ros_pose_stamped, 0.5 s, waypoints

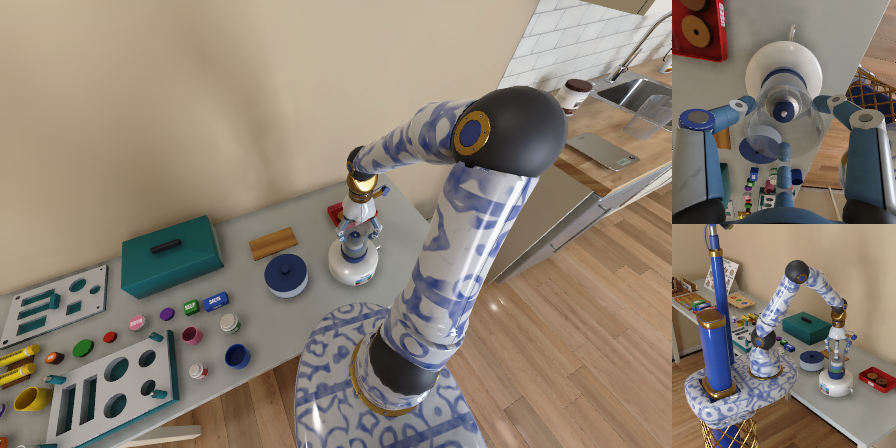R 423 -58 211, 0 0 -100, -98 20 0, 74, tips 0 -44 146, 39 22 146, -40 23 146. Base. Head -17 53. Camera 12 129 829, 58 -17 -80, -29 -96 0
pose: {position: {x: 0.4228, y: -0.0576, z: 0.2109}, orientation: {x: 0.632, y: -0.775, z: 0.000, w: 0.000}}
gripper: {position: 0.0739}
thumb: {thumb_x: 0.0000, thumb_y: -0.0439, thumb_z: 0.1465}
index: {index_x: 0.0385, index_y: 0.0224, index_z: 0.1465}
middle: {middle_x: -0.0402, middle_y: 0.0232, middle_z: 0.1465}
base: {forward: 0.0000, left: 0.0000, turn_left: 0.000}
head: {pan: -0.292, tilt: 0.920}

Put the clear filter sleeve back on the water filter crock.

pose: {position: {x: 0.4237, y: -0.0587, z: 0.2066}, orientation: {x: 0.632, y: -0.775, z: 0.001, w: 0.000}}
gripper: {position: 0.0590}
thumb: {thumb_x: 0.0000, thumb_y: -0.0241, thumb_z: 0.1418}
index: {index_x: 0.0118, index_y: 0.0088, index_z: 0.1385}
middle: {middle_x: -0.0141, middle_y: 0.0090, middle_z: 0.1395}
base: {forward: -0.0001, left: 0.0001, turn_left: 0.000}
